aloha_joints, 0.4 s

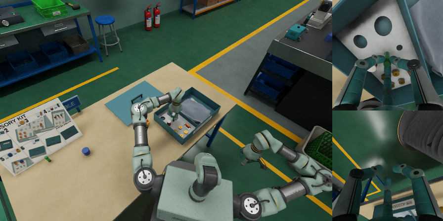R joints 97 64 -74 136 -118 129 119, 330 -282 149, 0 0 -100, 1 100 0, 27, tips 0 -21 146, 19 11 147, -19 11 147. L joints 95 28 -95 75 -120 108 -21, 594 180 72, 0 0 -100, 84 -54 0, 13, tips 0 13 146, 13 -8 147, -13 -8 147. Torso joints 260. Base. Camera -182 113 1062, 63 11 -77, 23 -97 5
[1.661, 0.488, -1.652, 1.303, -2.091, 1.883, -0.362, 0.09, 0.000, 0.013, 0.146, 0.013, -0.008, 0.147, -0.013, -0.008, 0.147, 1.697, 1.117, -1.298, 2.371, -2.066, 2.250, 2.069, 0.19, 0.000, -0.021, 0.146, 0.019, 0.011, 0.147, -0.019, 0.011, 0.147, 0.260, 0.000, 0.000, 0.000]

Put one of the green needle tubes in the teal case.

[1.649, 0.489, -1.651, 1.304, -2.094, 1.872, -0.357, 0.00, 0.000, 0.008, 0.144, 0.008, -0.004, 0.144, -0.009, -0.004, 0.144, 1.697, 1.117, -1.298, 2.371, -2.066, 2.250, 2.068, 0.19, 0.000, -0.021, 0.147, 0.019, 0.011, 0.147, -0.019, 0.011, 0.147, 0.260, 0.000, 0.000, 0.000]
